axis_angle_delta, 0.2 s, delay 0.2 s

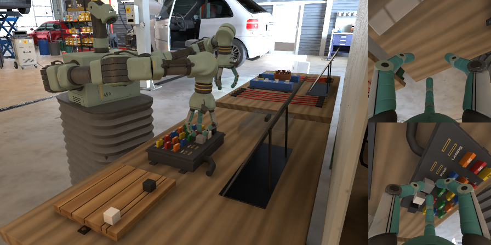R 531 68 959, -7 -1 -100, -97 -23 7, 30, tips 0 -20 143, 22 11 145, -21 13 146. L 360 442 1041, 0 0 -100, 24 -97 0, 71, tips 0 43 146, 37 -22 146, -37 -22 146. Base. Camera 1135 -645 1334, -65 68 -34, 72 69 -1

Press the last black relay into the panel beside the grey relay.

right position: 2.3 -10.7 0.8; rotation: 0.30 -0.95 -0.05 1.4; gripper: 3.9; thumb: 0.0 -0.7 0.3; index: 0.2 0.3 0.1; middle: -0.3 0.2 0.1
left position: 0.0 -0.1 0.0; gripper: 7.1; index: 0.0 0.0 0.0; middle: 0.0 0.0 0.0
base: 0.0 0.0 0.0
